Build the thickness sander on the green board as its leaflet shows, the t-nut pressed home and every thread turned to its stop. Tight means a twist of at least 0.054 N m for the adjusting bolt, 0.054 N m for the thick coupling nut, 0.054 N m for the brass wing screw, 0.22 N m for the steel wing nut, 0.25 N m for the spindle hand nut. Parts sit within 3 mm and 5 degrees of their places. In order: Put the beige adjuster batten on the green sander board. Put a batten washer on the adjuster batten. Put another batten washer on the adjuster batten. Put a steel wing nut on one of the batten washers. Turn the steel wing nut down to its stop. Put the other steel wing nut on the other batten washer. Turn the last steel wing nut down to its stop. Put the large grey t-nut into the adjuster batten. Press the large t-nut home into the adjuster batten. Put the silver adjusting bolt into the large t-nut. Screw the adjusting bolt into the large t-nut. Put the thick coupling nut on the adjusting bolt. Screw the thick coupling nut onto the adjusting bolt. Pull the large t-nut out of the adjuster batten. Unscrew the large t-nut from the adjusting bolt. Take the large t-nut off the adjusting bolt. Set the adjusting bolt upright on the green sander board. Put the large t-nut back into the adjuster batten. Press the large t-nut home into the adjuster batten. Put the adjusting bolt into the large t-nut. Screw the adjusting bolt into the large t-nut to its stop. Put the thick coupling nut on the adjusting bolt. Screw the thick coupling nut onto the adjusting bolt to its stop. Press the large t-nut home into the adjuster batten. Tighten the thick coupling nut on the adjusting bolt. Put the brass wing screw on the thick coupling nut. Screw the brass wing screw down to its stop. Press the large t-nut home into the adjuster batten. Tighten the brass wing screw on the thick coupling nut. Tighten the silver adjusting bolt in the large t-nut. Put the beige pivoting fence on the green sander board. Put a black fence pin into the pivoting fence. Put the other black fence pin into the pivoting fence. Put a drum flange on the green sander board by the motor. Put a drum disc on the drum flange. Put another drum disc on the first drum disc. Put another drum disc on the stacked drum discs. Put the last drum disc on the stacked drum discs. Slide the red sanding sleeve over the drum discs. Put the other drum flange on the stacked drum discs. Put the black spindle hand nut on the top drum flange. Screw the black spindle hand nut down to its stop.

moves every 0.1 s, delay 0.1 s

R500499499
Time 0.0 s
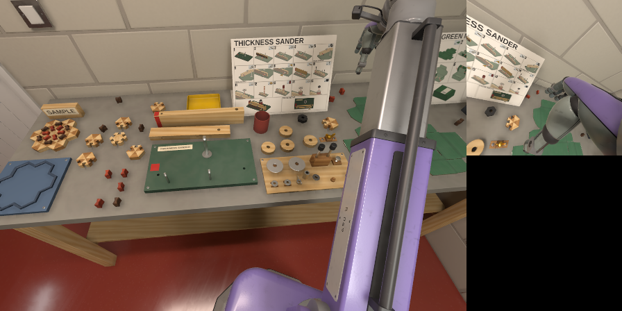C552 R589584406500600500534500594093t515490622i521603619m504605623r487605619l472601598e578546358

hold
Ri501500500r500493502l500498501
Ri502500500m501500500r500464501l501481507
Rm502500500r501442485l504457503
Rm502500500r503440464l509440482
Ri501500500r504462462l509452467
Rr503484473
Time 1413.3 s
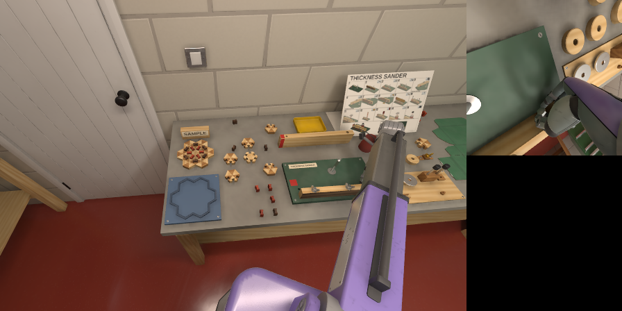C552 R631695365445559442570571505001t515533621i516563622m506536587r491531578l482532570e627640369

R493496498505500458500t502514496i502488497m500498496r500499496l502499496
R492497498508501455500i502487497m500498496r500499496l502500496
R492498498509500454500t502513496m500498496r500499496l501499496
R492499498510500454500t502512496m500499496r500499496l501499496
R492501498509499455500t501509497i500491498m500499496r500499496l500499497
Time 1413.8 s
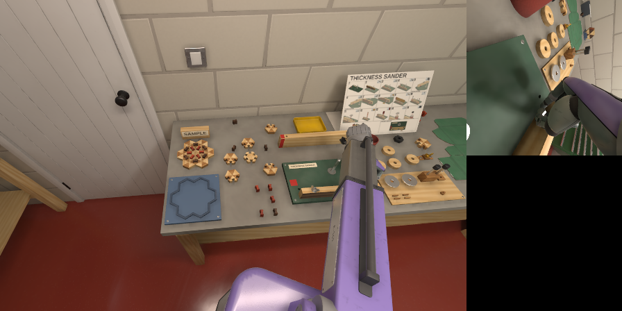C552 R630695365494586449599512507000t515535621i517561622m507533580r492530572l484531563e596642363

R492502499507498457500t501506498i500494498m500499496r500499496l500500498
R495501500504498472500t501504499i500496499m500500497r500500496l500501499
R497501500502499487500t501503499i501496499m500501499r500501498l500501501
R500500499t501506498i501490498m500501501l500501503
Rt502512496i502486497m500501499r500500498l500501502
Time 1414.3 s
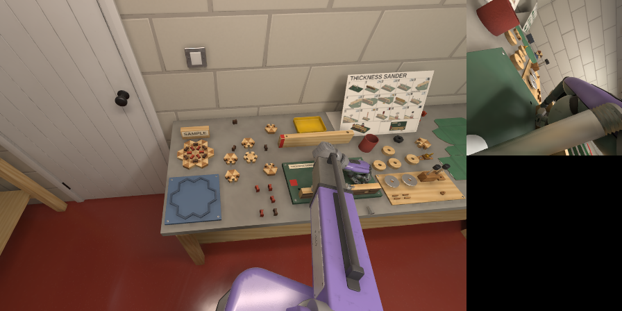C552 R629695365542580457590456507000t515534622i516563622m507532575r492529568l483530559e576657358

Ri502485496m500500497r500500496l501500499
Rt501506498i501493498m500500499r500500498l500500499
R500500499500500501500t500499500i500501500m500500501r500500501
R502499499498501512500i500501500l500500501
R505498500495501531500t500499500i500501500
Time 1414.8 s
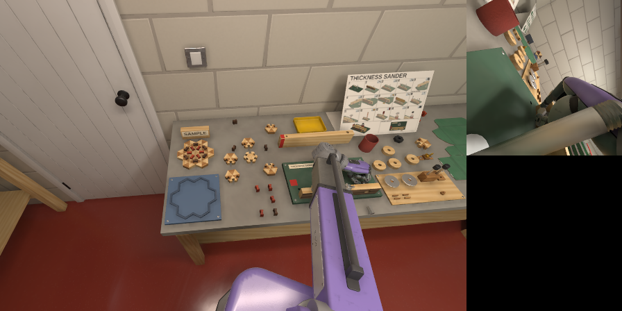C552 R629695365543580457590456507000t515535621i516563622m507533574r492529567l483531559e576658358

R508498500492501546500t500499500i500501500
R509498501491500552500t500498500i500501500
R508499502490500553500t500494500i500505500m500500501l500500501
R508500501492499554500t500490500i500507500m500501503r500500503l500500506
R507500501495499542500m500502505l500501505
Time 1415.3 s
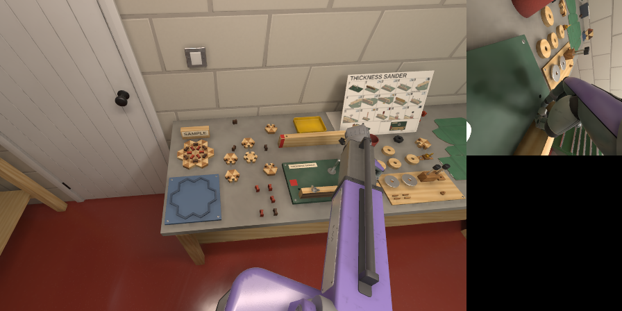C552 R630695365481582446596527507003t515531622i516566622m507533575r492529568l483531560e603640364

R505499500498500523500t500496500m500503505r499501503l500501504
R501499499i499500500m500501503r499501503l500501502
Rm499501503r499501503l500501503
R500499498500500500500m499501503r500501503
Rr500501503l500501502
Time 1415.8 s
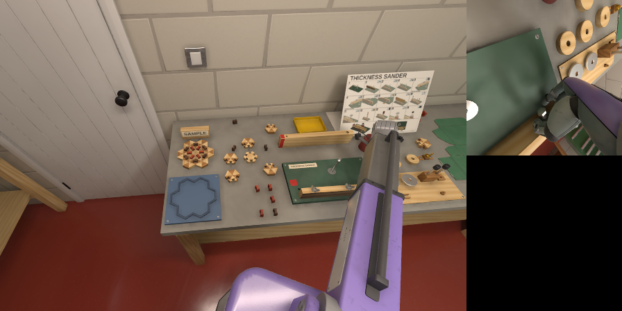C552 R631695365453567442579561506014t515524622i515572622m507535581r491530574l482532565e621639368

Rm500501502r500501503l500501502
R500500499500500501500t500501500i500501500m500500504l500500504
R501500499499500508500t500504500i500498500r500500501
R502501499499500514500t500508500i500494500
R502500500499500511500t500504501i501491500
Rt500503500i501492499
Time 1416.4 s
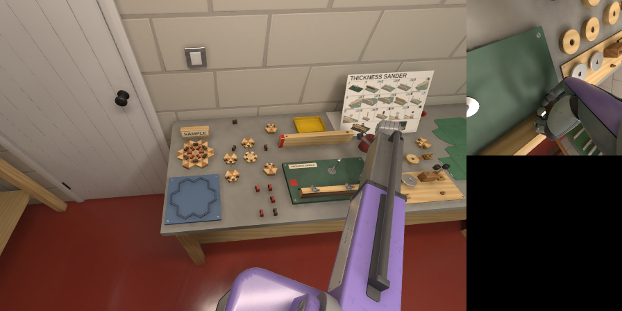C552 R631695365447561442572569506010t515528622i515570623m506536587r491532579l482532570e626640368

Rt500504500i500498500
Ri500499500
Rt500502499i500501500m500500499r500500499
R500499499500501497500t501508498i501493499m500499497r500499496l501500497
R498498499501500483500t501513495i502487497m500498496l502499496
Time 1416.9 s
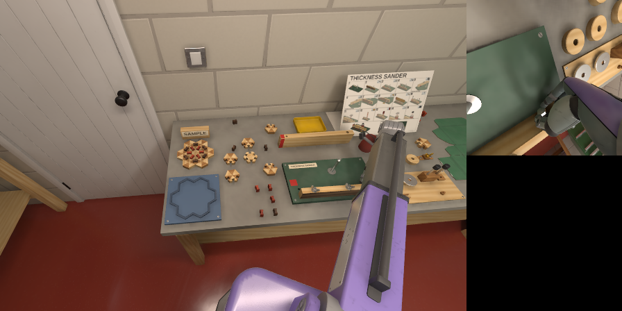C552 R631695365444559441570572506002t515533622i516564622m506536587r491532579l482532570e627640369

R495497498503500467500m500498496r500499496
R493496498506500457500t502514495i502489497m500498496r500499496l502499496
R493497498508501455500i502488497m501498496r500499496l501499496
R492498498509501454500m501499496r500499496l501499496
R492500498509500454500m500499496r500499496l501499496
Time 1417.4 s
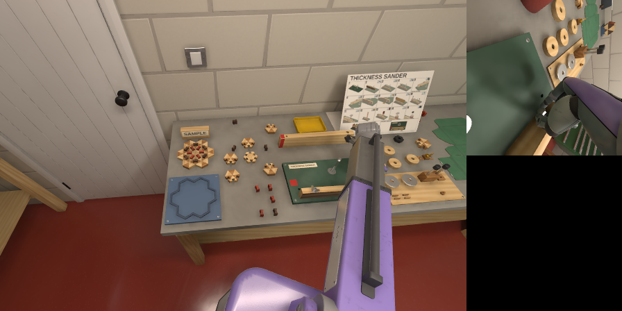C552 R630695365481582446596527507000t515535621i516562622m506533581r492530573l484531564e603640364

R492501498508499454500t502512496m500499496r500499496
R493502499507498458500m500499496r500499496l500500498
R495501499505498472500m500499496r500499496
hold
Rm500500497r500500496l500501499
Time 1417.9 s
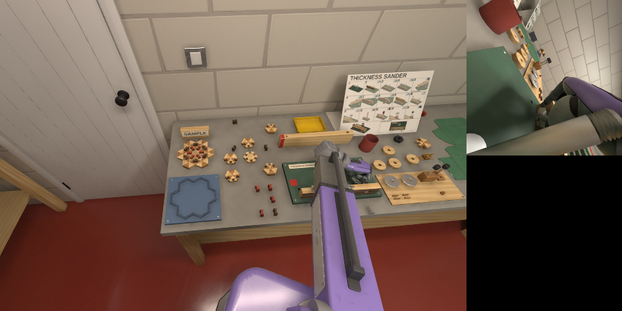C552 R629695365541581457591458507000t515536621i516563622m507532575r492528568l483530559e577657358

hold
hold
Rt501505498i501493498r500500499
R501500500499500503500t500499500i500499500m500500501r500500501l500499501
R504499500496501520500i500501500
R507498500493502539500t500499500
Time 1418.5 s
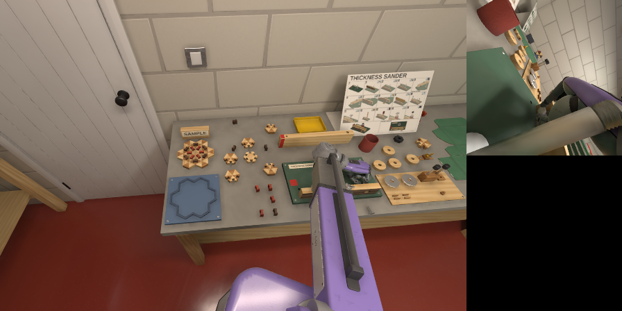C552 R629695365541580457590458508000t515536621i516564622m507532572r492528566l483530558e576657358

R509497500491501550500t500499500i500499500
R509498501491500553500t500499500i500501500
R509500501492499554500t500495500i500504500m500500501r500500501
R508501501493499551500t500492500i499505500m500501503r500501504l500501505
R506500500496499534500i499503500m500503510r499501506
